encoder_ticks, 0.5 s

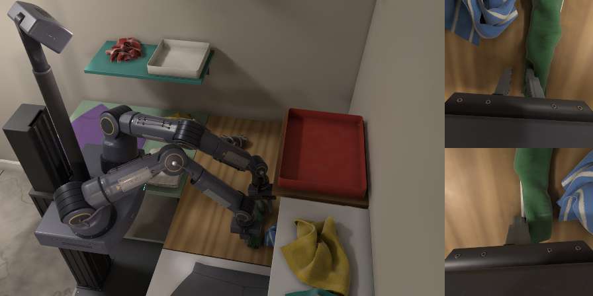R joints -34 91 -50 59 -131 -50 85, 598 -21 765, 4 9 -100, 100 -6 3, 0. L joints -22 85 -50 60 -122 -42 57, 661 127 778, 23 -15 -96, -97 6 -24, 25. Torso joints 568. Base. Camera 681 -927 2154, -13 70 -70, 99 16 -2
1664,3079,1481,2718,560,1475,3018,0,1801,3016,1480,2729,660,1565,2700,25,568,0,0,2048

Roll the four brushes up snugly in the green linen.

1666,3077,1493,2710,544,1476,3032,0,1801,3017,1481,2730,661,1567,2700,25,567,0,0,2048
